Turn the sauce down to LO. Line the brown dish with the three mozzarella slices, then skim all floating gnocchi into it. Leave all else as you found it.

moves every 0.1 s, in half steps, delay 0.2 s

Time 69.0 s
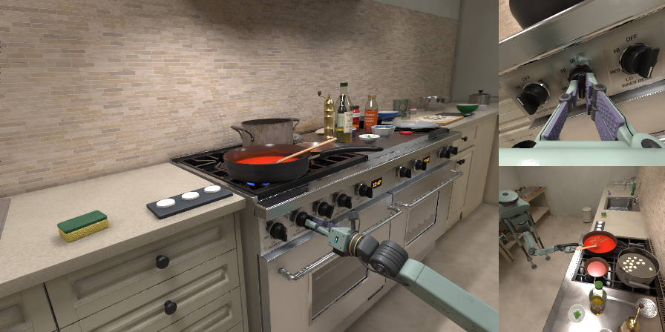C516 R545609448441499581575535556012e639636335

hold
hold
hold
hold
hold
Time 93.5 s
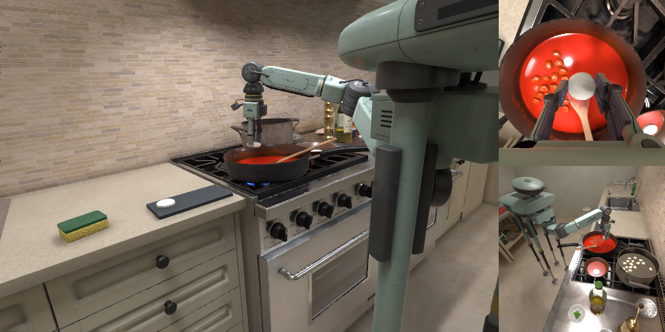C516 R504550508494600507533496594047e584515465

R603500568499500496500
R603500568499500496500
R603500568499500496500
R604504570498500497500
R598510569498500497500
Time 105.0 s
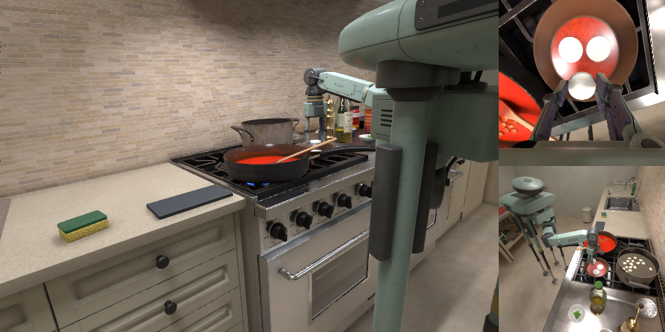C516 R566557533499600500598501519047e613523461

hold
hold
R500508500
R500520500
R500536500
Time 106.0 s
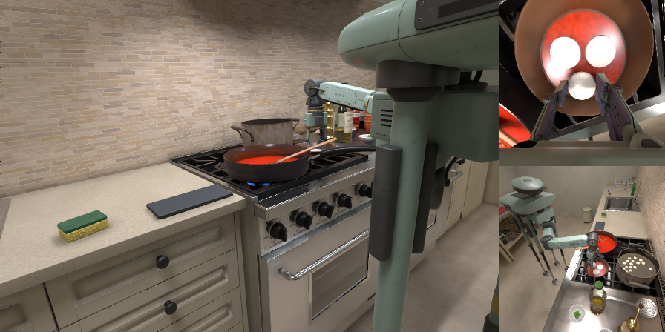C516 R566569534500600500598500519047e617529462

hold
R500504500499500498508
hold
R500500500
hold
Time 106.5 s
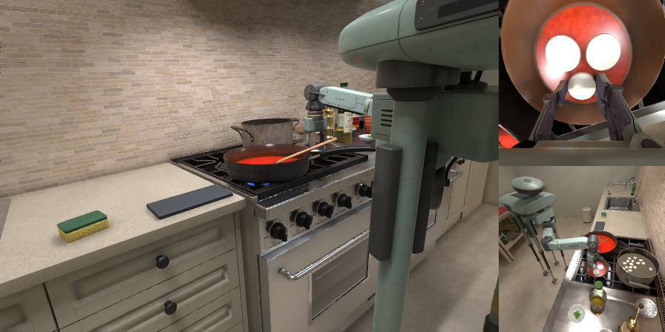C516 R566571534500600500598500519049e617530462

R500498500
R500492500
R500480500
R500462500503500500500
R498448501506502501481
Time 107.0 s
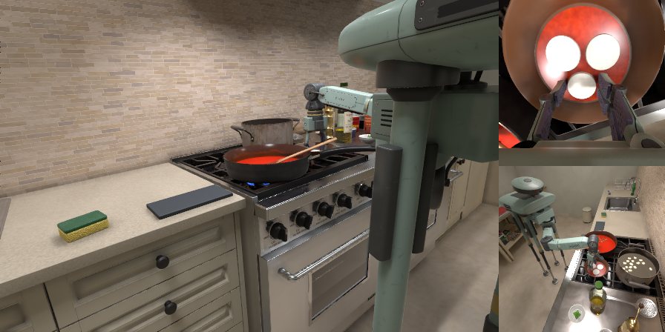C516 R566570534500600500598500519055e617530462

R498438501516502498500
R495434504528504497500
R492432503540506497500e538468467
R492432503550506498500e550472460
R492436503554508500500
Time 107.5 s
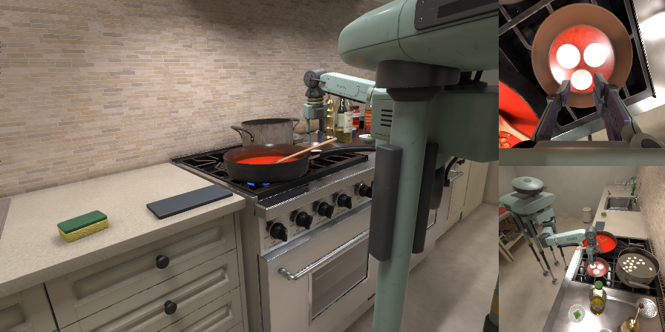C516 R566556535502599514599496516036e618523459

R491440502557508503500
R489448498556508506500e548506467
R490452497555510507500e544520475
R490462497550512510500e537520480
R491470494546512511500
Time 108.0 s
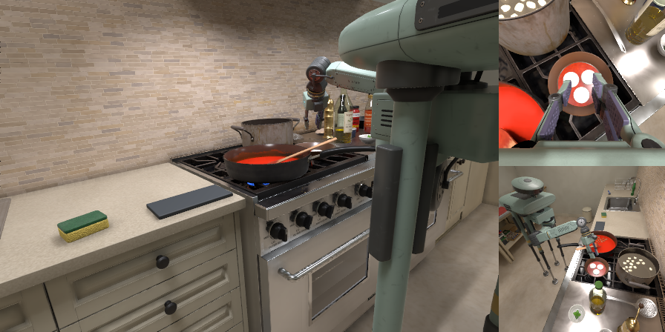C516 R563540535503580560599492506036e631518449

R492482493533508511500
R496492495520504507500
R499496498511502504500
R499498498504502502500
hold
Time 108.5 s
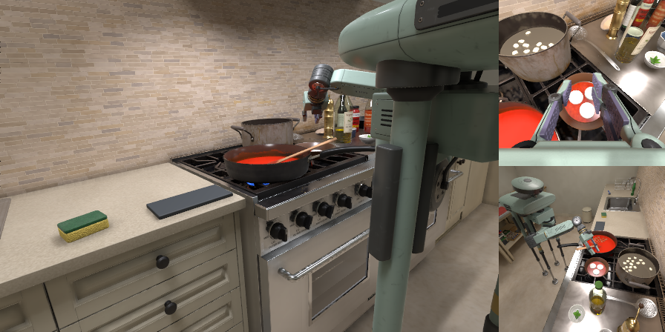C516 R561534533503558581600499497036e638521445

hold
hold
B500499500
B501496502
B503492503
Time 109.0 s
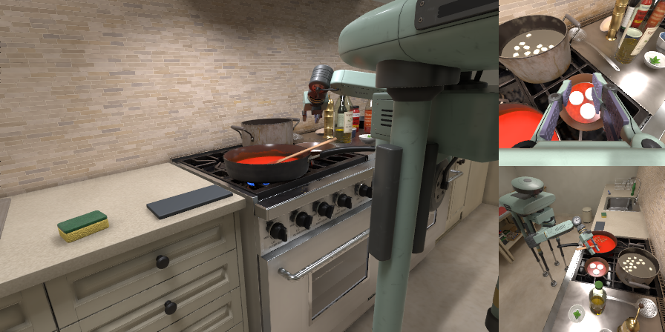C516 R561534533503557582600500496036e638521444

B505487505
B507482507
B509477509
B511474510
B512470512
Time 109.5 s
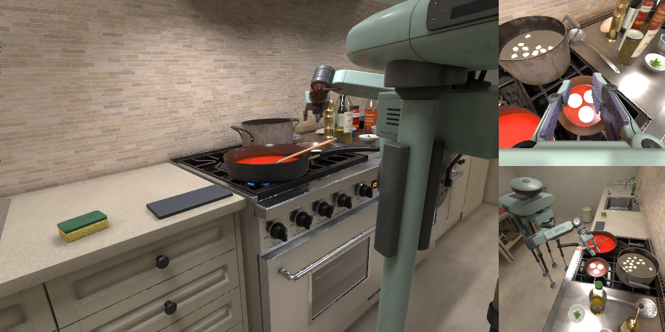C516 R563534536502557582600500498036e641521448

B514467514
B515464515
B516461515
B517458516
B518457517
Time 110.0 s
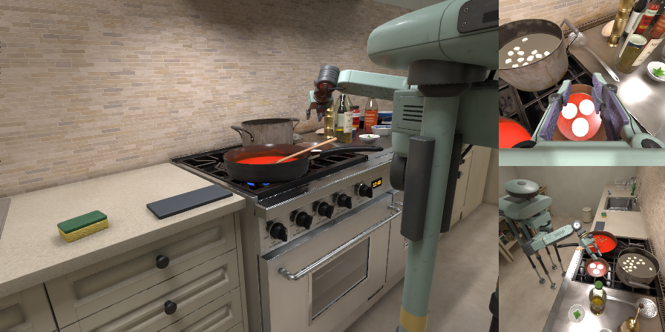C516 R568534546498557582600500502036e649521460

B519455518
B518455518
B518455518
B519455518
B519455518
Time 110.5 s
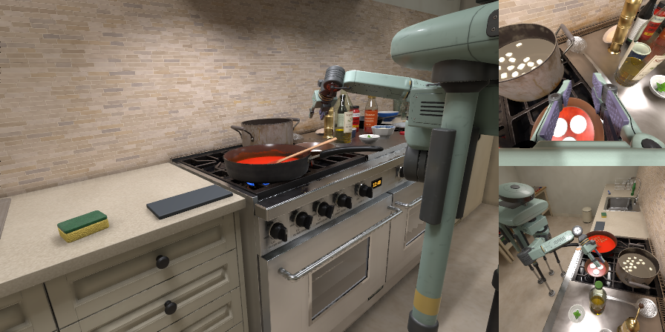C516 R574534559493558581600500509036e660521479

B518456518
B517458517
B516460516
B516461515
B515464514
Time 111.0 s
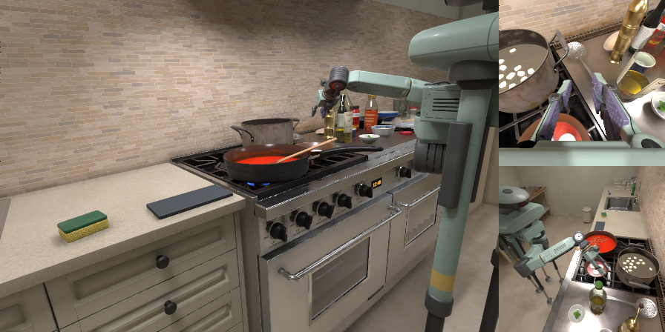C516 R578534572488557581599500515036e669521498

B514467513
B511472512
B510476510
B508479508
B506484506
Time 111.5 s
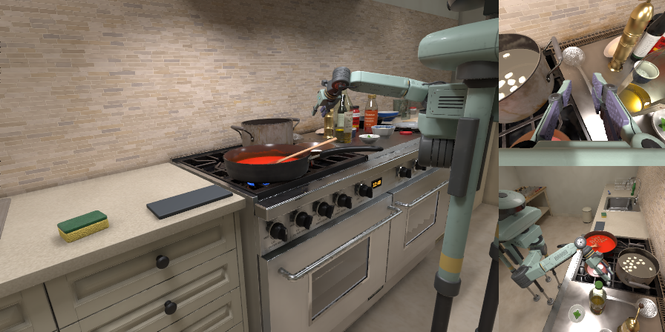C516 R581534583484558580598500520036e676521513

B505488505
B503493503
hold
hold
hold
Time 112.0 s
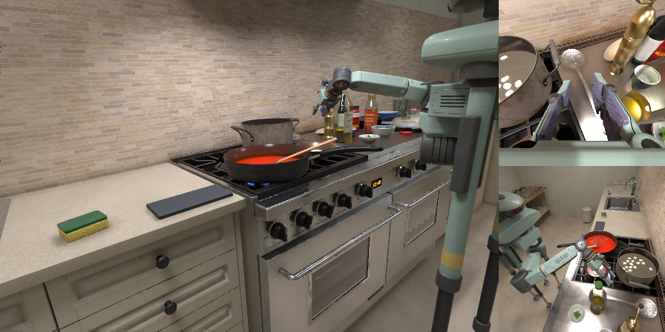C516 R582534587482558580598500521036e679521520

hold
hold
hold
R500502500500500500508
R500512510504498502500
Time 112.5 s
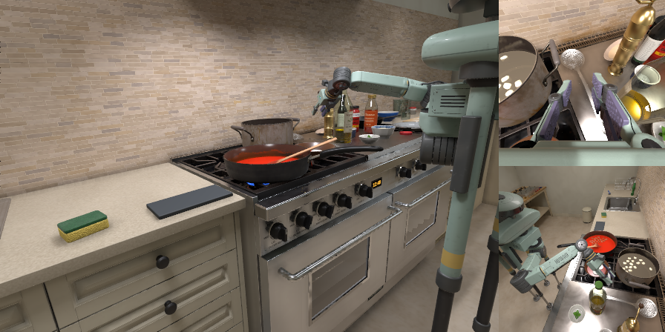C516 R582534586482558580598500521036e679521520

R499526523508494504500
R498548541514488505500
R497568557520482507500
R498576564523480508500
R498574561523480508500
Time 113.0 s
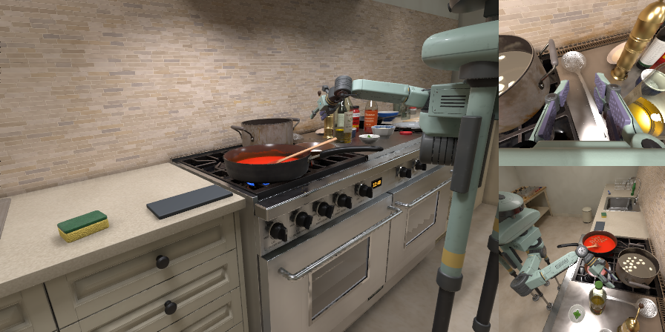C516 R582541593476551583596501527044e682527521

R499556546519486506500
R500536527512490503500
R500516513
R500508507502498503500
hold
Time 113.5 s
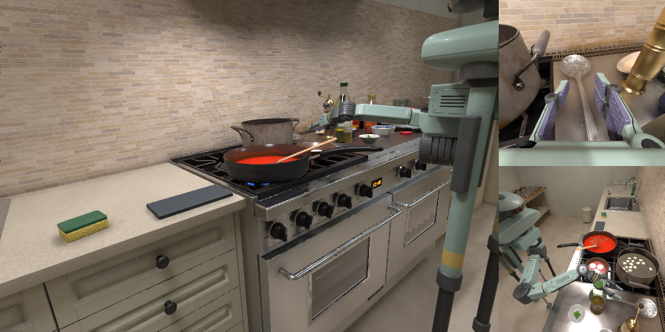C516 R582556604463537585592500539044e688545521

R500502503500500500500
hold
hold
R500508503503498500492
R499518506
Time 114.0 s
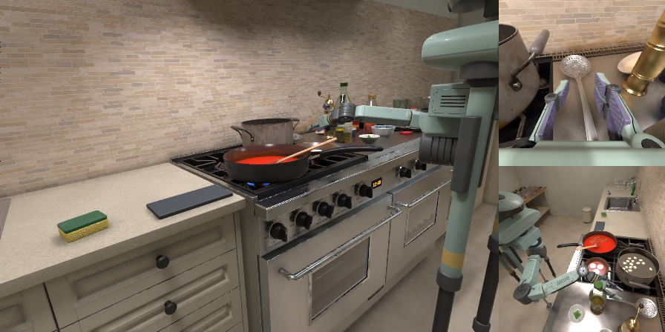C516 R582556605463536585592501540044e688547520

R500534510504496502500e506524498
R501544514504494502500
R502546513504494502500
R503542510504496502500
R501528504503498500500
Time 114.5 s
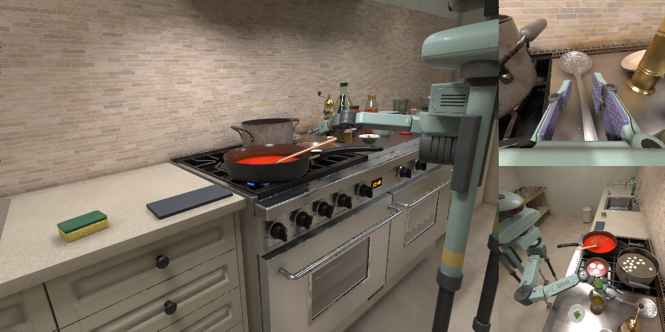C516 R582563607459533585590500543036e689552520

R500520503
R500510500
R500506500
hold
hold
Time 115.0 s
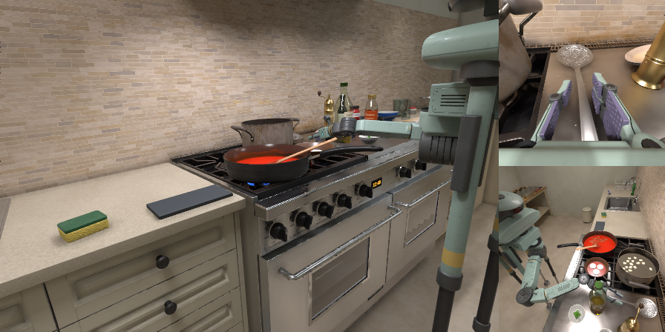C516 R582569608458532585590500544036e689558519

R500500500500500500464
hold
hold
hold
hold
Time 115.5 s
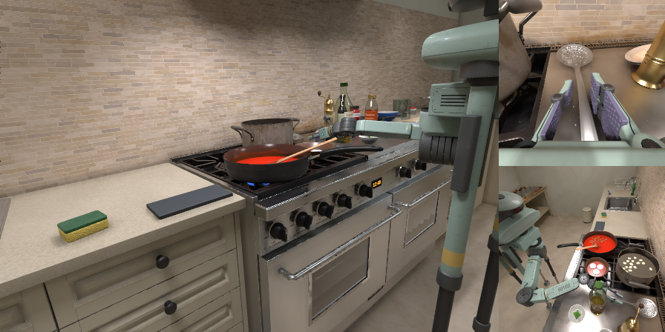C516 R582569608458532585590500544026e689558519

hold
hold
hold
R500496500
R499490498
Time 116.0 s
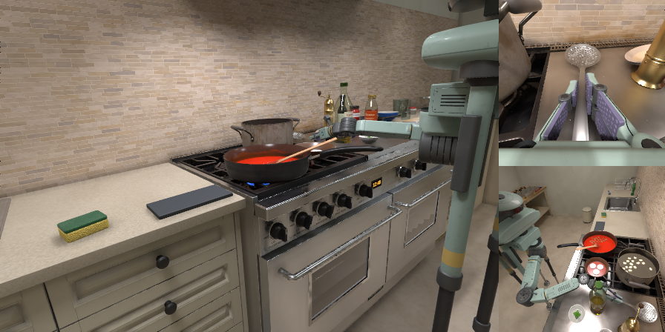C516 R582569608458532585590500544013e689558519

R500472500e501474502
R500452500499498498500e500452503
R500428500495498496500e495426504
R499410498492496493500
R498398501490496490500
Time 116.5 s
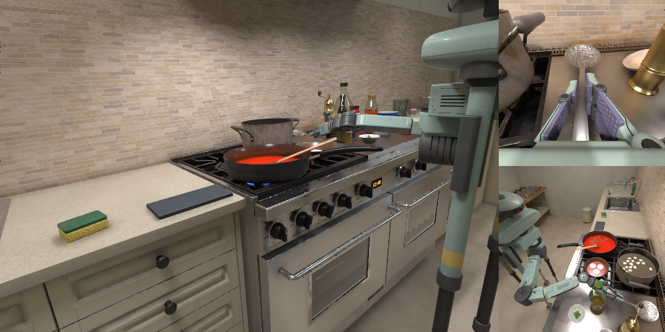C516 R582563608458534584589500545013e689553520

R498394501487496490500
R496396501487496490500
R493396498489494488500
R485400496491492482500
R471402491491488474500e434442514
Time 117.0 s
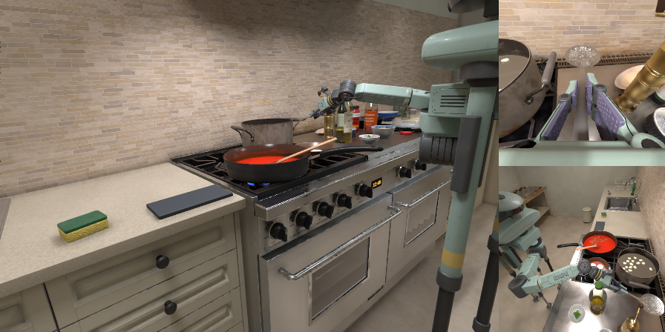C516 R581537609458547578587497549013e685529519

R455416483492488469500e416466527
R441434474495488466500e402484535
R431452467498490464500e392490533
R425466459503492463500e390490527
R433480463505494469500e405486516
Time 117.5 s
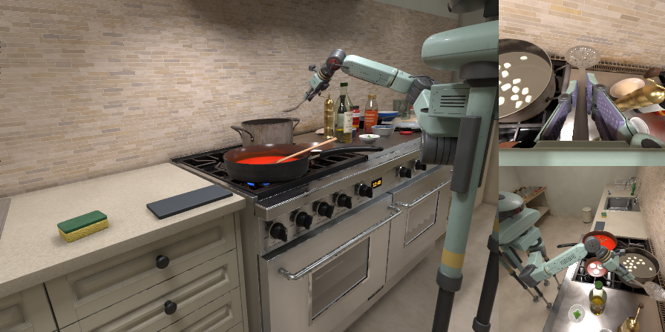C516 R571515604465563569579479558013e667516523

R453488473505496479500e434492509
R476494488502498489500e464498505
R488496494
R495498496500498497500
hold
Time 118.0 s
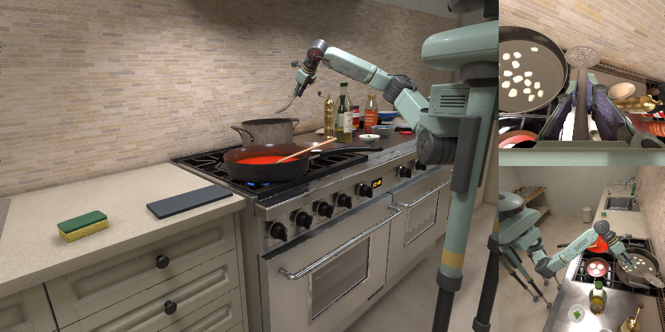C516 R558511597476569569570463561013e646514527

hold
hold
R504500499500492500500
R512502499500482500500
R520504500500466497500
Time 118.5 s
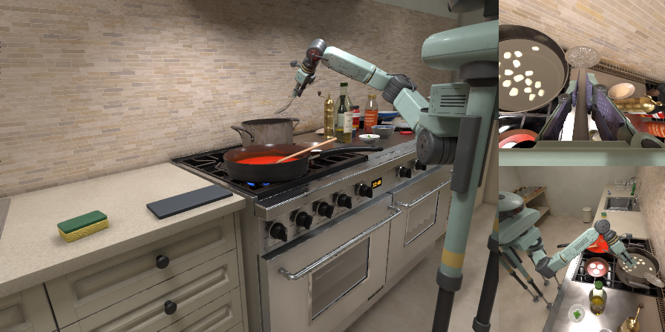C516 R557511597476569568569462562013e645513527

R527504503502452496500
R529504506502442496500
R526506511501440494500
R519508516501438494500
R510512517502440493500
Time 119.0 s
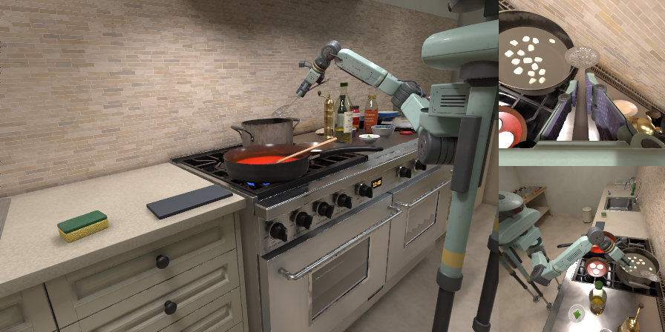C516 R563512597454570555539461583013e656520528

R502518516502442493500
R494522515504444492500
R486526515509450486500
R481526511513460478500
R475524503518472467500
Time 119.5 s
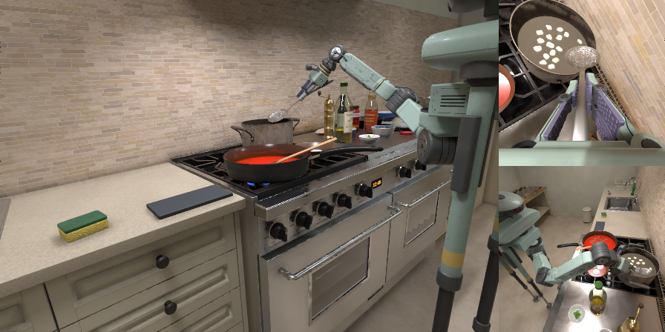C516 R564517602437573526489459591013e652526531

R471522494521484462500
R474520485519494461500
R477518475511502464500
R481516467506510468500
R484516462501514472500
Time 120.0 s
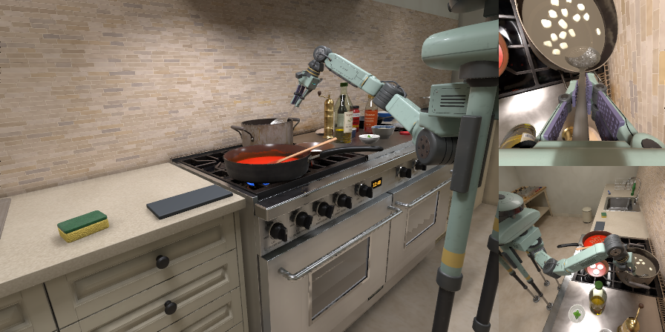C516 R558523601458586527460455580013e638520530

R486514461499516476500
R485510459499516481500
R483506457498516491500e484500499
R484504455497516500500e497504502
R484502455497514502500
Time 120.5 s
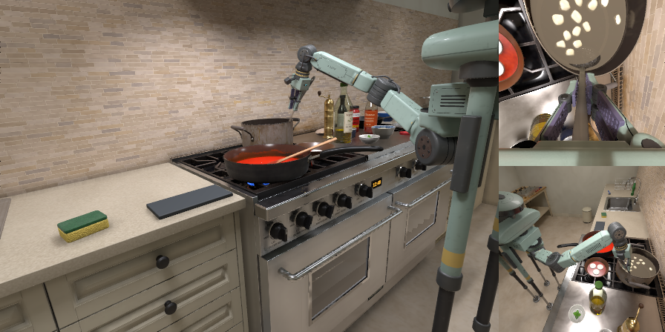C516 R553527591482593532462463585013e631514528

R484500455498514504500
R483498453498514504500
R483500453496514505500
R481500454495516506500
R481502457496520508500
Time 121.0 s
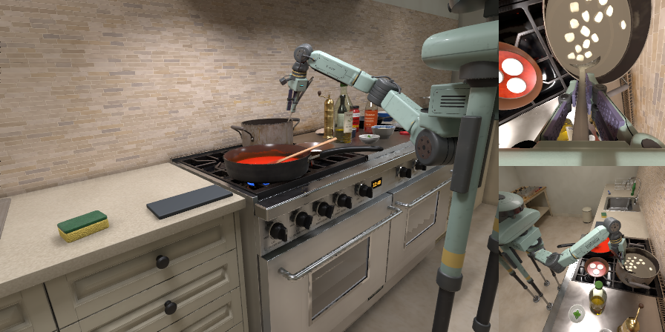C516 R549527579484593533474464590013e631515528

R478504464495524514500
R476506471494528519500
R472508476492532523500
R469508478492536526500
R468510477490536527500
